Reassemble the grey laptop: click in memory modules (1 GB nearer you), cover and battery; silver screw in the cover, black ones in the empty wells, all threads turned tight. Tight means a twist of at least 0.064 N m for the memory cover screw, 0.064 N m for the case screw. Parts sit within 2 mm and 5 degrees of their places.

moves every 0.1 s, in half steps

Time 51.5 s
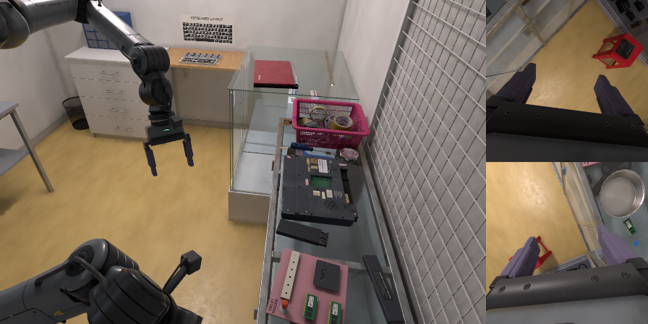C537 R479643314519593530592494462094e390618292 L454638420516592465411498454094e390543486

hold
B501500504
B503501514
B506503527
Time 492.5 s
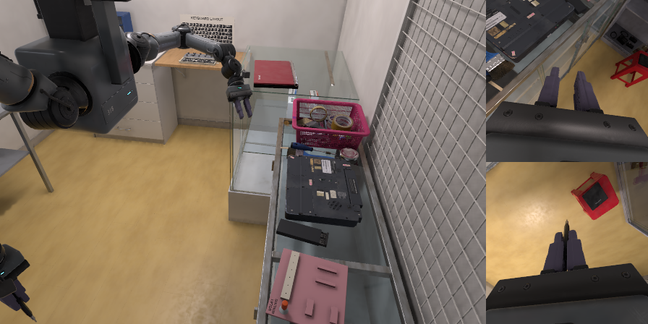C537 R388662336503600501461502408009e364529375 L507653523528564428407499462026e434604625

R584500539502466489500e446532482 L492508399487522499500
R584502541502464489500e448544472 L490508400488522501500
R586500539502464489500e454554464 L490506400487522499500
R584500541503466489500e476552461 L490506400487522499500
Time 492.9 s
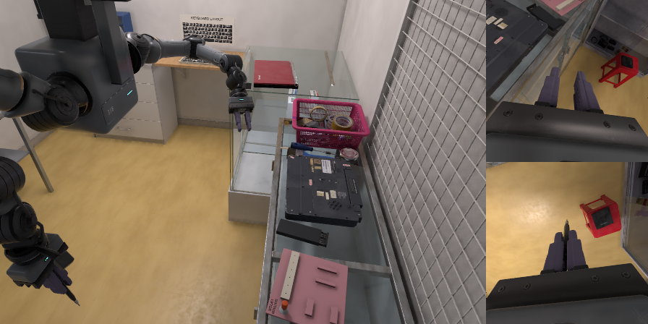C537 R407662345511599504487505401009e353538369 L506655500515556419402496479026e448613615

R582500542503466489500e506536466 L490508400487522499500
R584500541502466489500e525526467 L492506399485522499500
R584500541502466489500 L490506401485522499500
R584500541503464489500 L491506403487520499500
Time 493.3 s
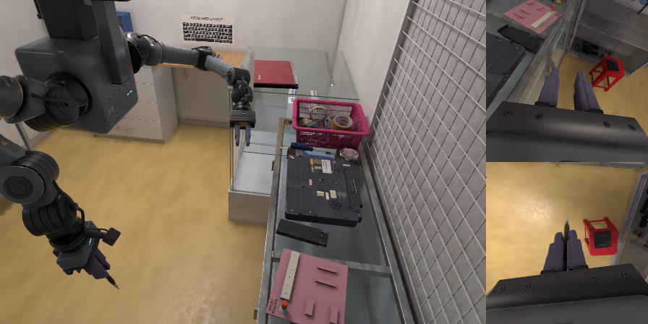C537 R426662354517598509515507401009e356545361 L504656477501547412400496497026e460621601

R584500539503464489500 L490508401487520499500
R582500540502466489500 L490506401487522499500
R580500542502466489500 L490506401487522499500
R580500542502466489500 L491506403487522499500
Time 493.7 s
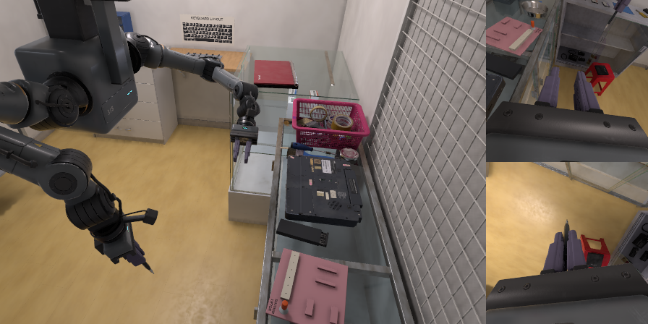C537 R444662364521596516541506409009e366553354 L502658455485538409401497514026e469627582

R576500541502466489500 L491506403487520499500
R572500540502466489500 L491508403487520499500
R568500541503466489500e554526485 L490506410487520499500
R564500542503466489500 L493504446494512499500
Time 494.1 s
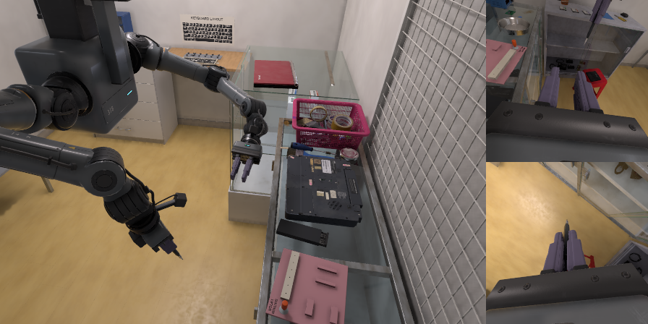C537 R458662372523595522562504421009e378560348 L500659436472531409404499529026e476628560

R560500543503466489500 L498500484
R562500553509470487500
R568500560517476486500
R566498560525480484500
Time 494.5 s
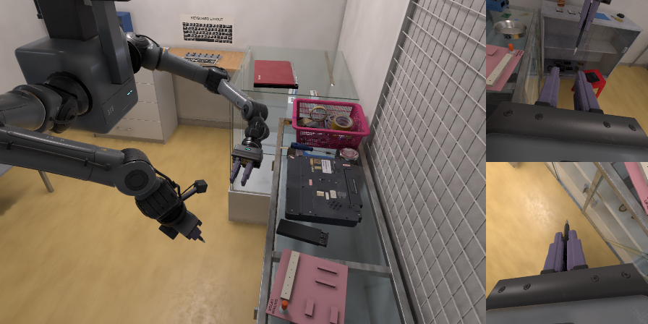C537 R474662385525590536580501440009e390563348 L499659432469529409405500532026e476628558

R559498564527480483500
R549500566527482483500
R543498566529482483500e537522501
R537498565529482485500e540522503
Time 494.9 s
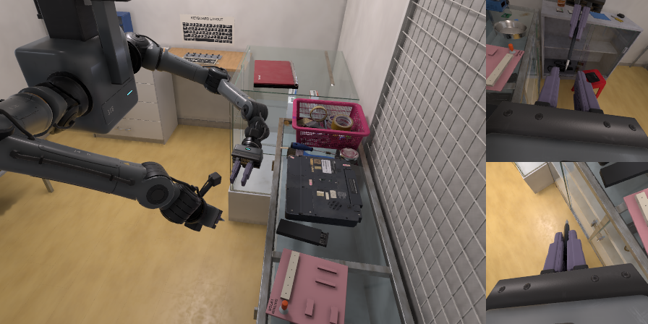C537 R486662399528577557589502454009e400568348 L499659432469529409405500532026e476628558

R534498564529482485500 L500500500
R534498564529482483500
R531498560527484485500
R517498537517492492500
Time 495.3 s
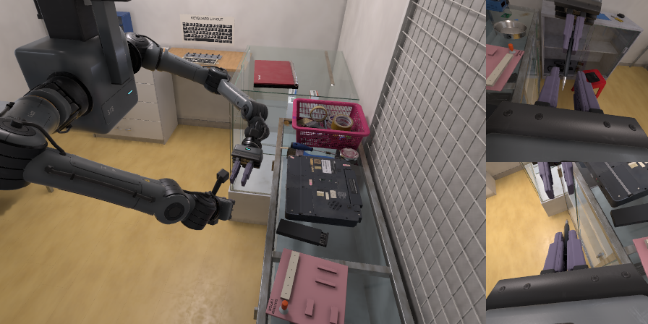C537 R493662414526560576594500467009e410575349 L499659432469529409405500532026e476628558

R505498511505498497500
hold
hold
hold
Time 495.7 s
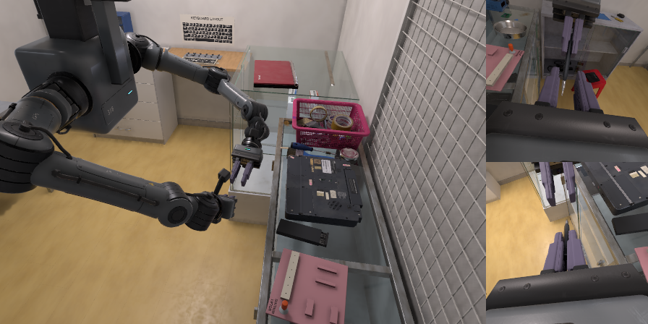C537 R494662415527557577595500468009e410576349 L499659432469529409405500532026e476628558

hold
hold
L493508479
L486514458
L483514448
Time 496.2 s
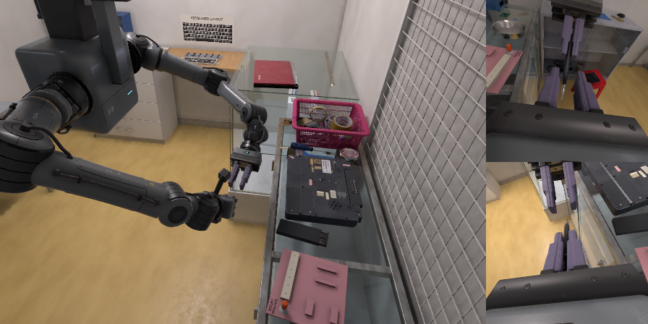C537 R494662415527557577595500468009e410575349 L498661429469529409405500532026e476629554

L485512454
L489512470
L493508481
L498504490
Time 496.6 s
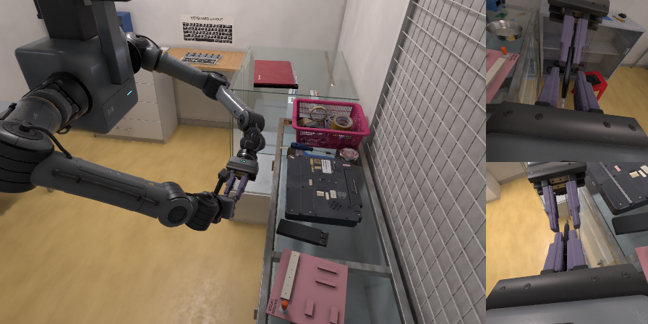C537 R494662415527557577595500468009e410575349 L495663420469529409405500532026e476630547

hold
hold
L500500500500500500474
hold
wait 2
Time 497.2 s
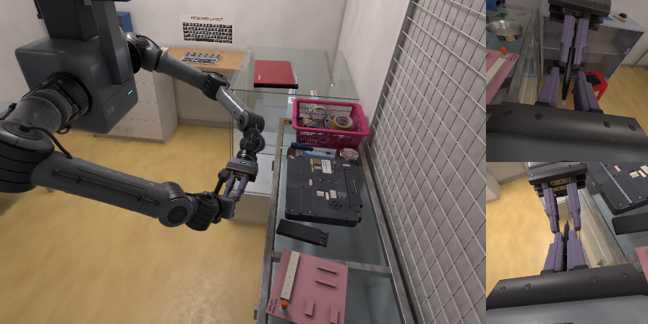C537 R494662415527557577595500468009e410575349 L495664419470529409405500532026e476630547

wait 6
R500500500500500500517
hold
hold
hold
hold
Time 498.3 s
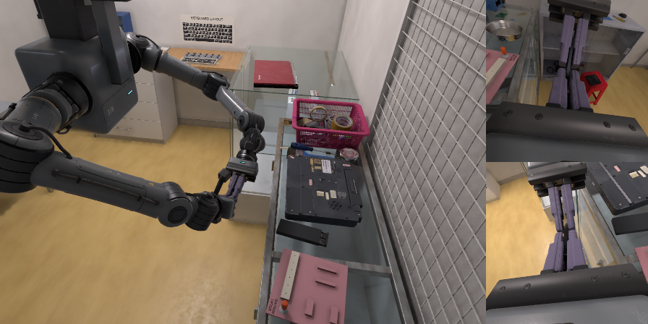C537 R494662415527557577595500468009e410575349 L495664419469529409405500532008e476630547

hold
hold
hold
hold
hold
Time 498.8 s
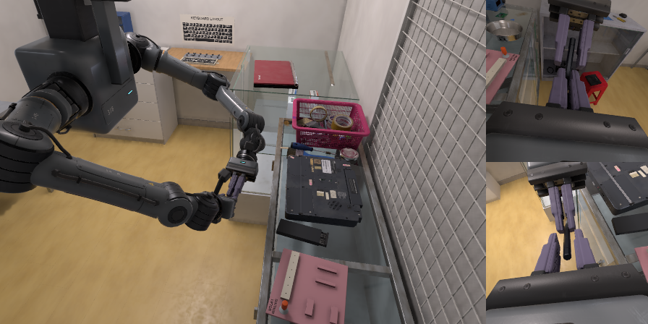C537 R494662415527557577595500468026e410575349 L495664419470529409405500532008e476630547

R497492488
R490478469
R485468454
R482464451
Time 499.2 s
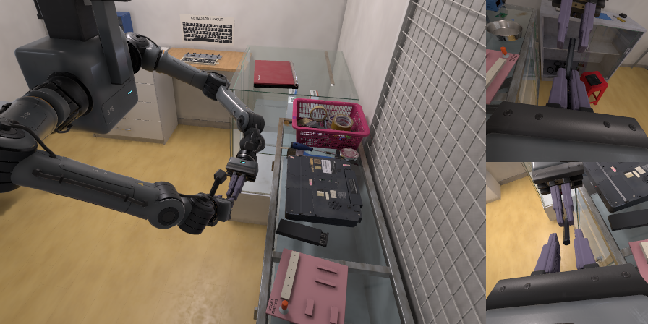C537 R491656407527557577595499467026e405574348 L495664419469529409405500532008e476630547

R481460447500500502540 L513506519504500499500
R478450433500500502540 L538520555514496497500
R480458443500498500540 L557530581519494495500
R490480476500498500540 L560534586521494495500
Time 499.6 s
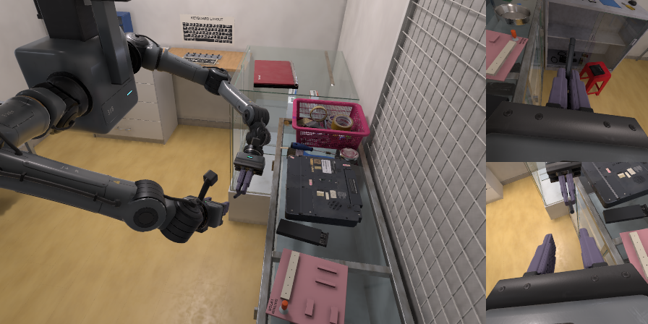C537 R487648396527557578595500468040e394572345 L502667429473537411404499529008e477627553

R499496496500500500532 L560534586523494494500
L558532585521494495500
L558532585521494495500
L558532585523494494500
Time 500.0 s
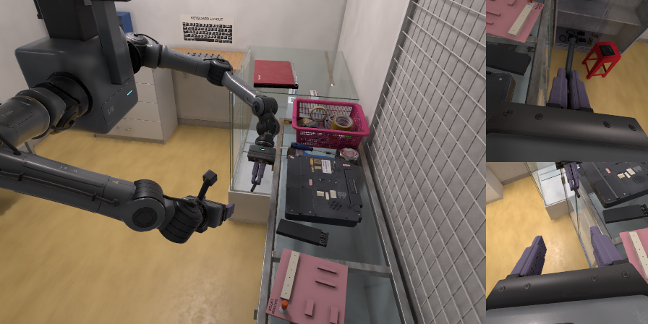C537 R487647396527557578595500468072e394572345 L517676451479555419403498524008e479620561

L560532584523494494500
R500500500 L560532586521494495500
L558532585521494495500
L558532585521494495500
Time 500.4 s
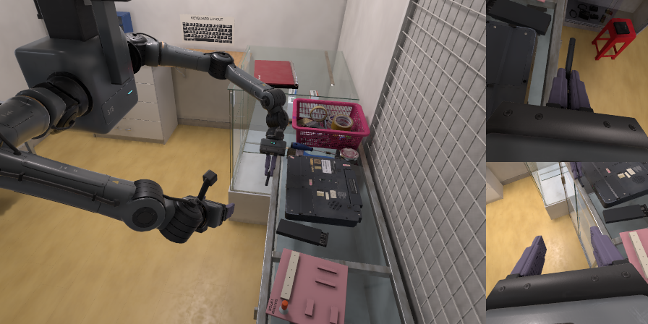C537 R487647396527557578595500468072e394572345 L528682468485567427402499520008e480614563

L558534585523494494500
L558538585523494494500
L545544565519494495500
L525552535
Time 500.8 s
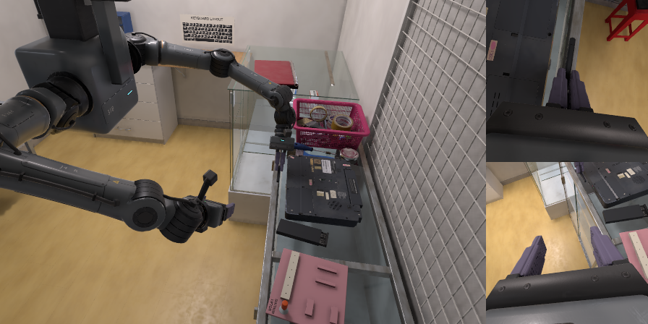C537 R487647396527557578595500468072e394572345 L541692487491579439401500515008e481610560

L509552512
L500544502
L500532500
L500522500
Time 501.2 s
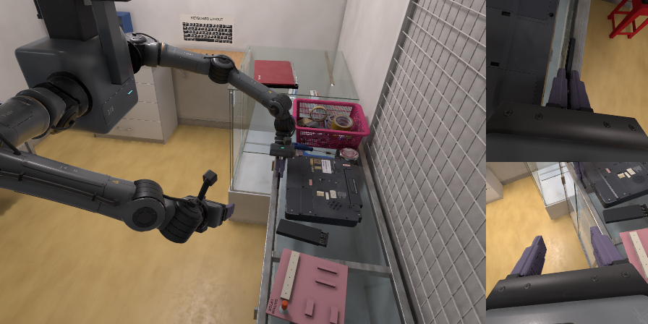C537 R487647396527557578595500468072e394572345 L541700487491579439401500515008e481615556

L500512502
L500504500
hold
hold
L500500500500500500510
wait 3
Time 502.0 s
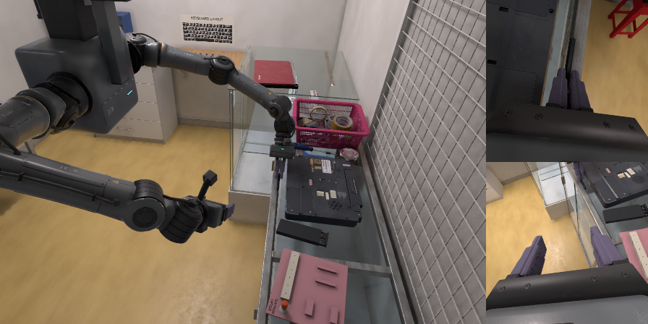C537 R487647396527557578595500468072e394572345 L541702488491579439401500515008e481615555

hold
hold
L500490502
L502472508
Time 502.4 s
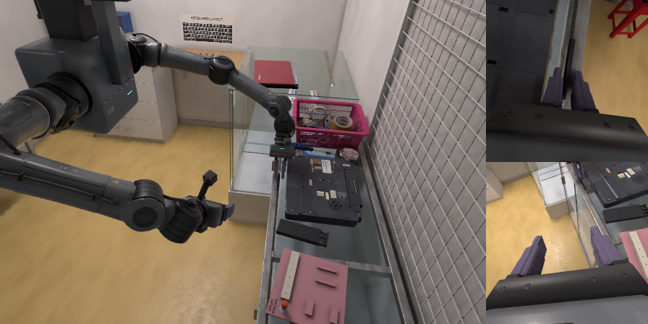C537 R487647395527557578595500468072e394572345 L541702488491579439401500515018e481615556

L504454517500500500510
L504444526
L506434532500500500522
L505424538
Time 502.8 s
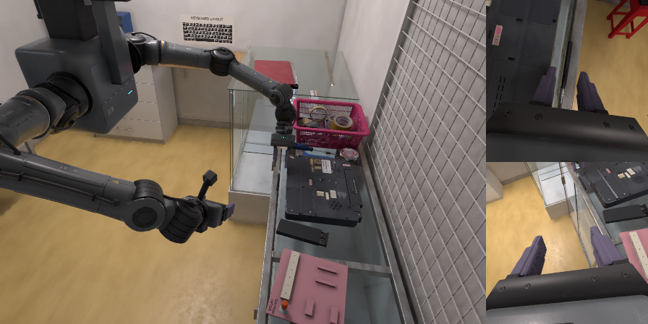C537 R487647396527557578595500468072e394572345 L542691492491579439401500515035e481608564

L507418544500502500529
L507418546e494460532
L504438534
L501472514
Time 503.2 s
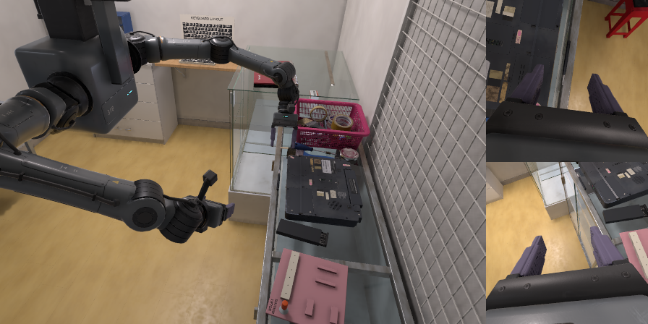C537 R487647396527557578595500468072e394572345 L544672502491579439401500515072e480599572

hold
hold
hold
hold
